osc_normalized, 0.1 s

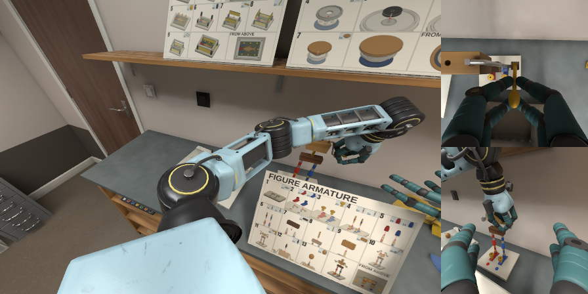R 643 164 337, 21 98 -8, 98 -21 0, 112, tips 19 -66 131, 19 66 131, -19 66 131, -19 -66 131. L 642 336 275, 16 28 -95, 78 -62 -5, 1, tips 18 9 131, 19 -9 131, -19 -6 130, -19 6 130. Base. Head 72 38. Camera 82 84 651, 23 75 -62, 95 -30 0

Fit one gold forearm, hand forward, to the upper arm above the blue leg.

[0.000, 0.000, 0.000, 0.000, 0.000, 0.000, -1.00, 0.000, 0.000, 0.000, 0.000, 0.000, 0.000, 0.000, 0.000, 0.000, 0.000, 0.000, 0.000, 0.000, 0.000, 0.000, 0.000, 0.000, 0.000, 0.91, 0.000, 0.015, 0.003, 0.000, -0.014, 0.001, 0.000, -0.014, 0.001, 0.000, 0.014, 0.001, 0.000, 0.000, 0.000, 0.000, 0.000]
